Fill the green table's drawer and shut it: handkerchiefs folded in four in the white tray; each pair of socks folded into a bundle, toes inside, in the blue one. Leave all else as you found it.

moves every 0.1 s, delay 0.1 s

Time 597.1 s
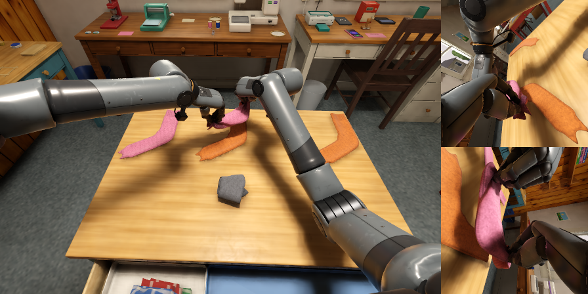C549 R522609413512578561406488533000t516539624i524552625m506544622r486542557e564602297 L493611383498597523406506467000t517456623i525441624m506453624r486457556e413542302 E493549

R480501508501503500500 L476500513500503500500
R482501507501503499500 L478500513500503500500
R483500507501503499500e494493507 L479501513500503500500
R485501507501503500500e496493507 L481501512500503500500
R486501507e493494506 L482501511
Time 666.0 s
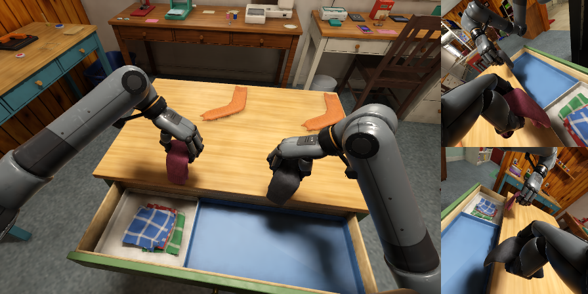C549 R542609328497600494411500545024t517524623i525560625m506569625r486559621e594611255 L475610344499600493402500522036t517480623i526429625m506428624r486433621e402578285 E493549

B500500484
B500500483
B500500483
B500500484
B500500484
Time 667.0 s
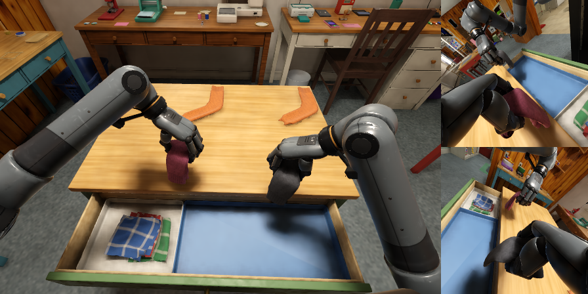C549 R542609328497600494411500545024t517524623i525560625m506569625r486559621e594611254 L475610344499600493402500522036t517480623i526429625m506428624r486433621e402578285 E493549

B500500496
hold
B500500498
B500500496
B500500493
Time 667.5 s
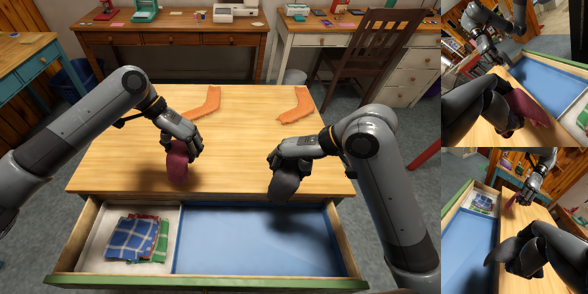C549 R542609328497600494411500545024t517524623i525560625m506569625r486559621e595611254 L475610344499600493402500522036t517480623i526429625m506428624r486433621e402578285 E493549

B500500490
B500500488
B500500486
B500500485
B500500484
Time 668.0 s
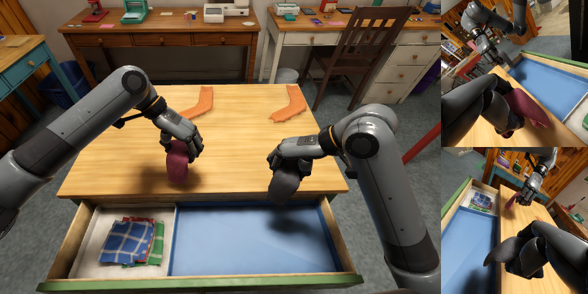C549 R542609328497600494411500545024t517524623i525560625m506569625r486559621e594611255 L475610344499600493402500522036t517480623i526429625m506428624r486433621e402578285 E493549

B500500483
B500500483
B500500483
B500500484
B500500486
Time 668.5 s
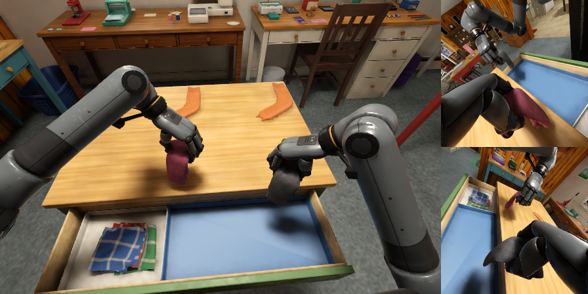C549 R542609328497600494411500545024t517524623i525560625m506569625r486559621e594611254 L475610344499600493402500522036t517480623i526429625m506428624r486433621e402578285 E493549

B500500488
B500500489
B500500491
B500500494
hold
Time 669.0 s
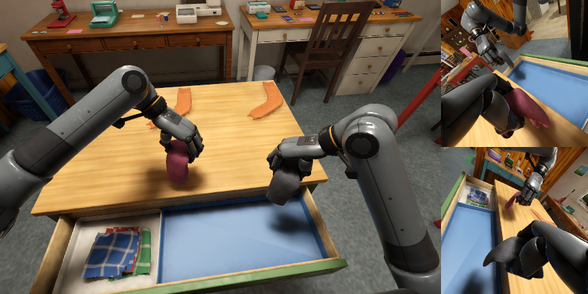C549 R542609328496600494411500545024t517524623i525560625m506569625r486559621e594611254 L475610344499600493402500522036t517480623i526429625m506428624r486433621e402578285 E493549

B500500498
B500500495
B500500491
B500500490
hold
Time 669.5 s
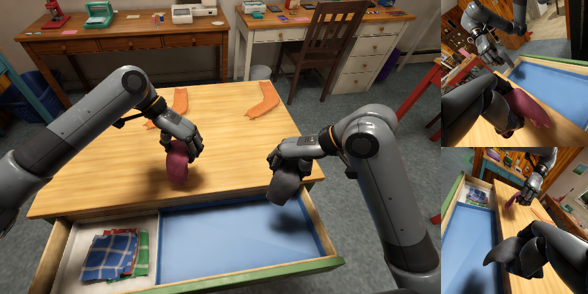C549 R542609328497600494411500545024t517524623i525560625m506569625r486559621e594611254 L475610344499600493402500522036t517480623i526429625m506428624r486433621e402578285 E493549

hold
hold
B500500500
E501501
E507513
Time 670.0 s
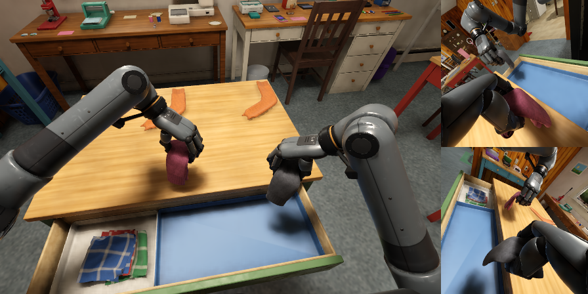C549 R542609328497600494411500545024t517524623i525560625m506569625r486559621e595611254 L475610344499600493402500522036t517480623i526429625m506428624r486433621e402578285 E493549

E518534
E527552
E527552
hold
hold
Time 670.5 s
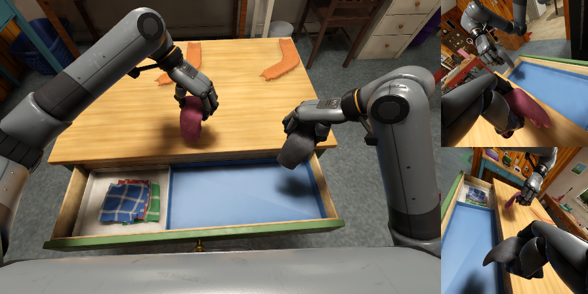C561 R552606326496600494416500554024t517524623i525560625m506569625r486559621e596608247 L488607350498600494405500533036t517480623i526429625m506428624r486433621e408575300 E499561

hold
hold
hold
hold
hold
hold
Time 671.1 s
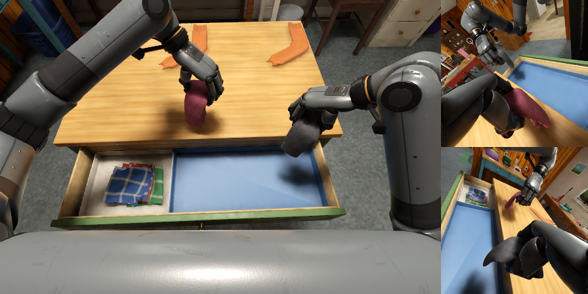C562 R553605326496600494417500555024t517524623i525560625m506569625r486559621e596608247 L489606350498600494406500534036t517480623i526429625m506428624r486433621e409575301 E500562

hold
L499500496500497500500
L497500492501494500500
L496499490501492500500
L496499489501491500500
L496499488501491500500
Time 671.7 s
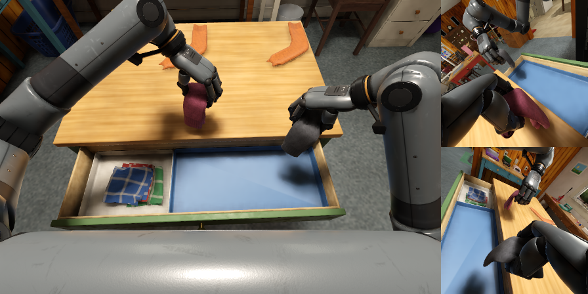C562 R553605326496600494417500555024t517524623i525560625m506569625r486559621e596608247 L488606347498600495403500525036t517480623i526429625m506428624r486433621e404576296 E500562

L496500488501490500500
L496500487502490500500
L496500487502489500500
L496500486501488500500
L496500486501488500500
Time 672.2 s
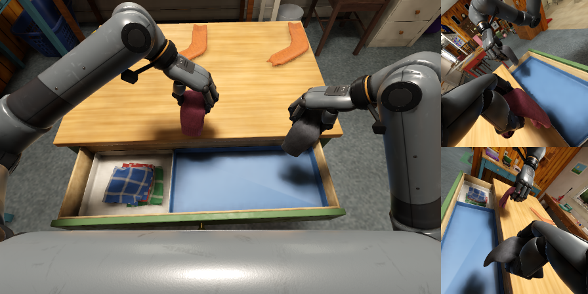C562 R553605326496600494417500555024t517524623i525560625m506569625r486559621e596608247 L486606340499600497400499505036t517480623i526429625m506428624r486433621e396577288 E500562

L496500486502488500500
L495500486502487500500
L494500485501486500500
L495500485501486500500
L496500486502486500500
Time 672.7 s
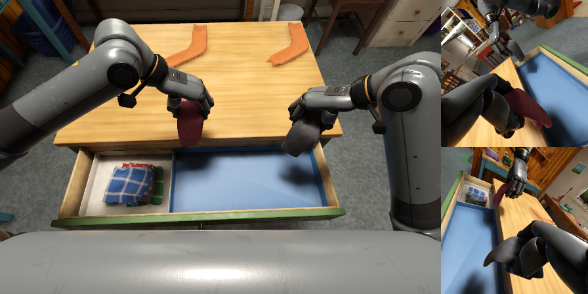C562 R553605326496600494417500555024t517524623i525560625m506569625r486559621e596608247 L483606333499600500402499480036t517480623i526429625m506428624r486433621e389577277 E500562

L496500487502486501500
L498500490502490501500e499511485
L499500493501495500500e508524488
L499500496500496500500e513529489
L502499498502497500500e526542488
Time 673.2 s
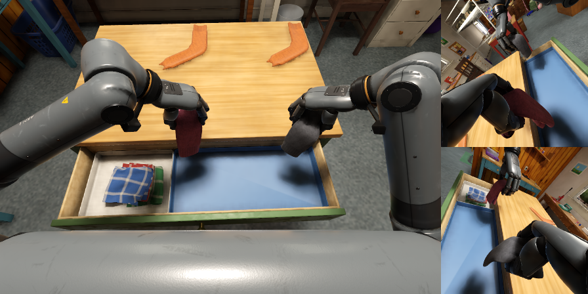C562 R553605326496600494417500555024t517524623i525560625m506569625r486559621e596608247 L481606328499600503407500462036t517480623i526429625m506428624r486433621e390585269 E500562

L505497500504498500500e552563483
L501498499503497500500e577572476
L494501496500493501500e593564470
L493502494499491501500e603547468
L495501492500490501500e603526470
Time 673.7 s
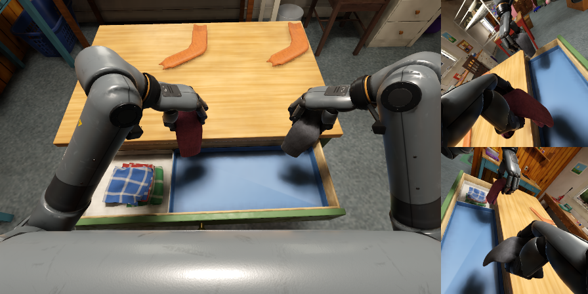C562 R553605326496600494417500555024t517524623i525560625m506569625r486559621e596608247 L481606327499600505410501456036t517480623i526429624m506428624r486433621e419612259 E500562

L497500491501490502500e592509473
L498500492500492503500e565499481
L499500496500496502500e532497491
hold
hold
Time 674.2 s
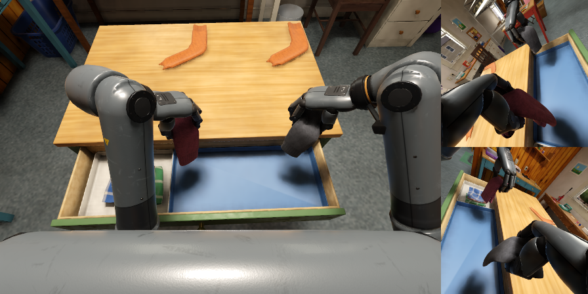C562 R553605326496600494417500555024t517524623i525560625m506569625r486559621e596608247 L479606323497600505418500443036t517480623i526429624m506428624r486433621e458618247 E500562

L500499500
hold
hold
hold
hold
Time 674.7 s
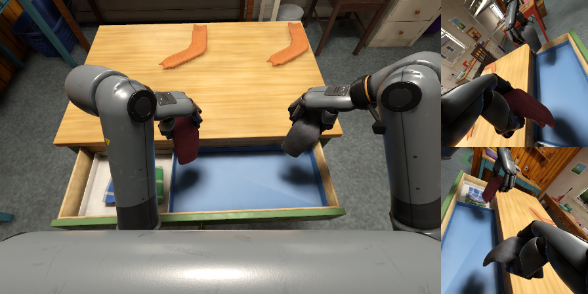C562 R553605326496600494417500555024t517524623i525560625m506569625r486559621e596608247 L479606323496600505418500443036t517480623i526429624m506428624r486433621e458618247 E500562

hold
hold
hold
hold
hold
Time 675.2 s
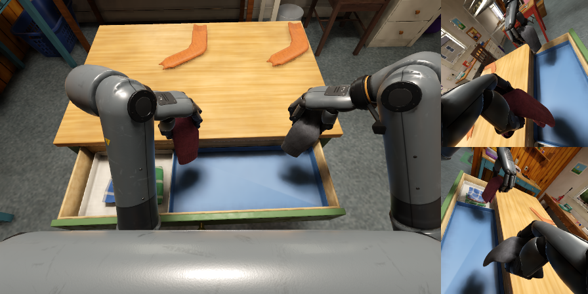C562 R553605326496600494417500555024t517524623i525560625m506569625r486559621e596608247 L479606323496600505418500443036t517480623i526429624m506428624r486433621e458618247 E500562

hold
hold
hold
hold
B498500500
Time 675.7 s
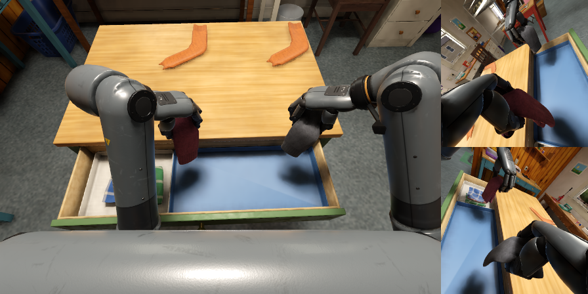C562 R553605326496600494417500555024t517524623i525560625m506569625r486559621e596608247 L479606323496600505418500443036t517480623i526429624m506428624r486433621e458618247 E500562

B497500500
B495500500
B493500500
B492500500
B491500500
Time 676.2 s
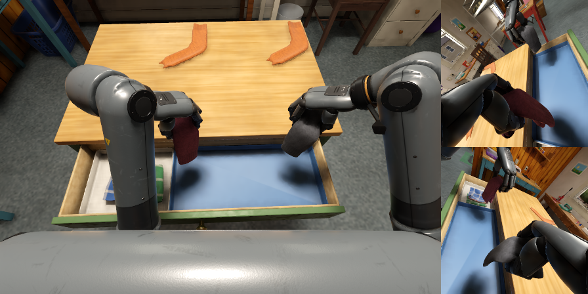C562 R553605326496600494417500555024t517524623i525560625m506569625r486559621e596608247 L479606323496600505418500443036t517480623i526429624m506428624r486433621e458618247 E500562

B490500500
B490500500
B490500500
B490500500
B490500500
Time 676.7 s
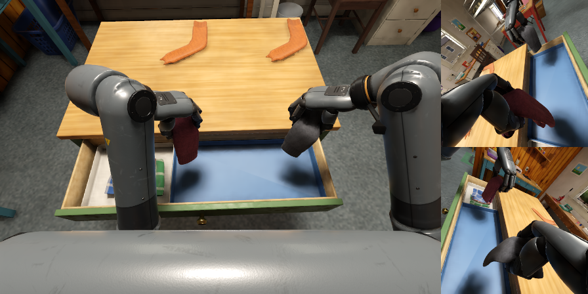C562 R553605326496600494417500555024t517524623i525560625m506569625r486559621e596608246 L479606323496600505418500443036t517480623i526429624m506428624r486433621e458618246 E500562

B491500500
B493500500
B494500500
B495500500
hold
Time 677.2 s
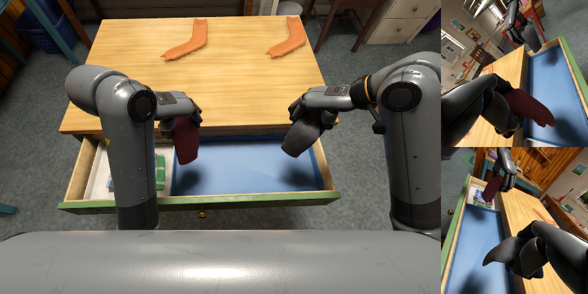C562 R553605326496600494417500555024t517524623i525560625m506569625r486559621e596608247 L479606323496600505418500443036t517480623i526429624m506428624r486433621e458618247 E500562

hold
hold
hold
hold
hold
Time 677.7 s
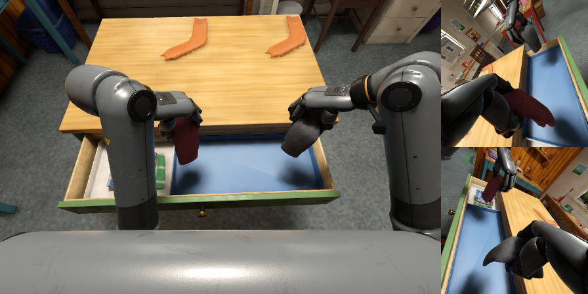C562 R553605326496600494417500555024t517524623i525560625m506569625r486559621e596608247 L479606323496600505418500443036t517480623i526429624m506428624r486433621e458618247 E500562

hold
hold
hold
R500500501501498500500 L502500501500502500500e496501503
R500500502502495499500 L503500502501505500500e491501506
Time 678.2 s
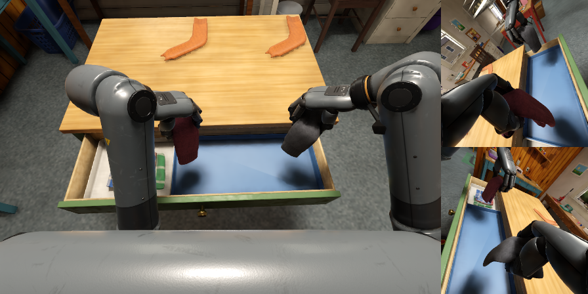C562 R553605326496600494417500555024t517524623i525560625m506569625r486559621e596608247 L479606323496600505418500443036t517480623i526429624m506428624r486433621e458618247 E500562

R500500504502494499500 L503500504501506501500e489501507
R500500504502493499500 L504501504501507501500e489500507
R500500504503492499500 L505501504501508500500e489500508
R500501504503491499500 L505501504501508500500e487501508
R500502504503491499500 L505501504501508500500e484500509
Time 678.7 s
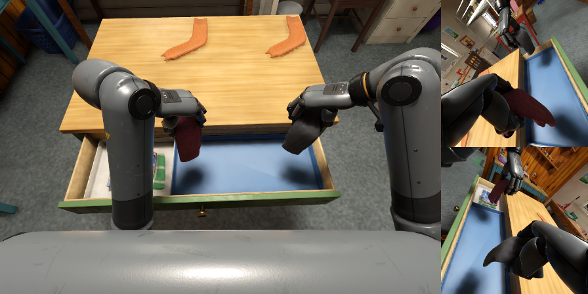C562 R554606328498600499410499544024t517524623i525560625m506569625r486559621e597607250 L481606325496600507411500454036t517480623i526429624m506428624r486433621e451618252 E500562

R499502504504491499500 L504502504502509500500e480500509
R500502504504490499500 L504503504502510500500e477499509
R500503503504490499500 L504504503502510501500e476498510
R500503503504489499500 L504504503501511501500e476496509
R500504503504489499500 L504504502501511500500e476496509
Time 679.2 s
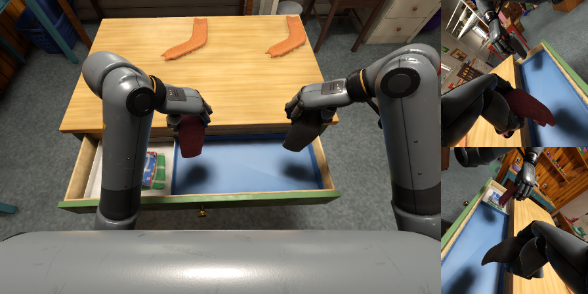C562 R554607330500600505404498527024t517524623i525560625m506569625r486559621e599606252 L484608327496599511404500470036t517480623i526429624m506428624r486433621e439617257 E500562

R500505502504489499500 L502505502502511500500e477495507
R500506501504489499500 L501507501502511500500e484497504
R500505500505489498500 L501508500504508501500
R500507500505490498500 L501512499506504501500
R500513499507494499500 L500519498507501501500
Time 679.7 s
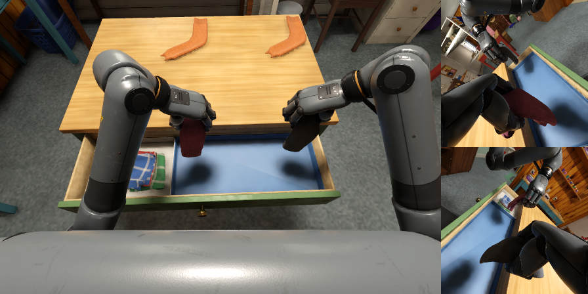C562 R554610331500599512400500508024t517524623i525560625m506569625r486559621e600605253 L485611328498599515401500487036t517480623i526429624m506428624r486433621e432616258 E500562

R500521498508498499500 L500524498508500500500e494502471
R500527497509500499500 L500528497508500500500e500503467
R501531497509501500500 L500530497508500501500e500502467
R501532496509500500500 L500529498508500501500e496499470
R501530497509500499500 L500526498507500501500e495497474
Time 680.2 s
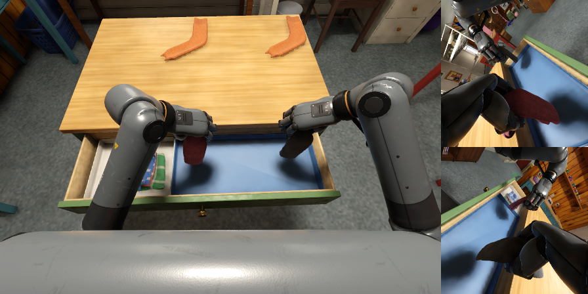C562 R554623331500596528400500503024t517524623i525560625m506569625r486559621e597607239 L485626328496595530401500488036t517480623i526429624m506428624r486433621e429617241 E500562

R500528496507500499500 L500525496506500501500e496497476
R500526495505500500500 L500523495505500500500
R500524493505500500500 L501521494504500500500
R501522492504500499500 L501519493503500500500
R501519492501500499500 L500517492501500500500
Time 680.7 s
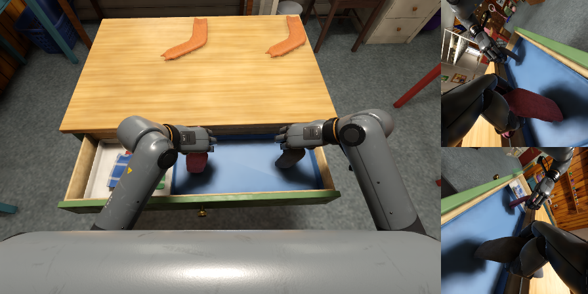C562 R554637329501592539400500502024t517524623i525560625m506569625r486559621e594608227 L485638325495592539401500488036t517480623i526429624m506428624r486433621e427615229 E500562

R500517491498500500500 L500516491498500500500
R500515490497500500500 L500514491497500500500
R501513489497500500500 L500512490497500500500
R501511489497500500500 L501509489497500499500
R500508489 L501507490497500499500
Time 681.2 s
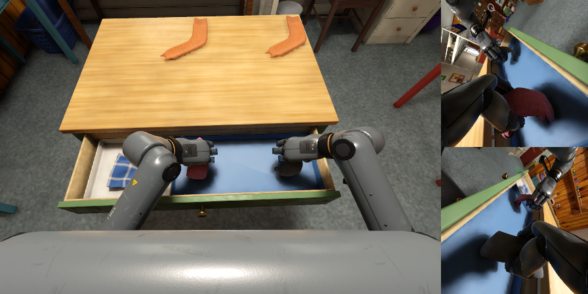C562 R554645324501593536400500502024t517524623i525560625m506569625r486559621e593607223 L485645321495593536401500488036t517480623i526429624m506428624r486433621e427614225 E500562

R500505493498500500500 L500504494
hold
hold
hold
L500500500
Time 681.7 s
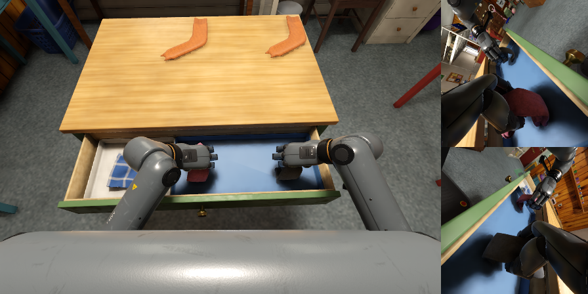C562 R554647321501594534400500502024t517524623i525560625m506569625r486559621e593606221 L485647318496594534401500488036t517480623i526429624m506428624r486433621e426614223 E500562

hold
R499499500
hold
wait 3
R500502499498500500500 L500502499497500500500e503501501
R500504497495500501500 L499505497495501500500e504502503
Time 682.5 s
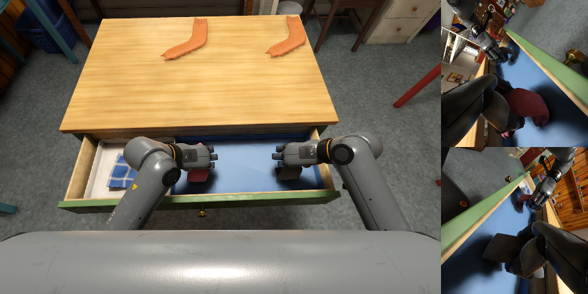C562 R554647321501594533400500502024t517524623i525560625m506569625r486559621e593606222 L485647318496594534401500488036t517480623i526429624m506428624r486433621e427614224 E500562

R500506496493500501500 L499507496493500500500e502502504
R501506495491500500500 L499508495491500499500
R500506494490500500500e500503509 L499508495490500499500
R500506495490500500500 L499508495490500499500
R500506495490500501500 L499507495490500499500
